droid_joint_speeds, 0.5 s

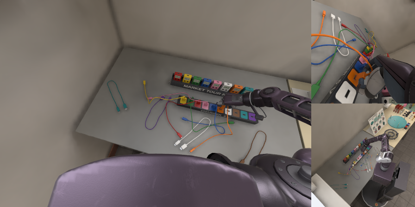R joints 50 76 -88 84 140 -41 -109, 394 -350 846, 16 2 -99, 25 97 6, 6, tips 14 26 91, 15 50 93, 5 38 52, -9 36 47, -19 35 43. Torso joints 733. Base. Head 0 63. Camera 113 -3 1433, 45 0 -89, 0 -100 0

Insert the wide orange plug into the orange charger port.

[-0.02, -0.01, 0.01, 0.00, 0.00, 0.03, 0.01, 1.00, 0.000, 0.000, 0.000, 0.000, 0.000, 0.000, 0.000, 0.000, 0.000, 0.000, 0.000, 0.000, 0.000, 0.000, 0.000, 0.000, 0.000, 0.000, 0.000, 0.00, 0.00]
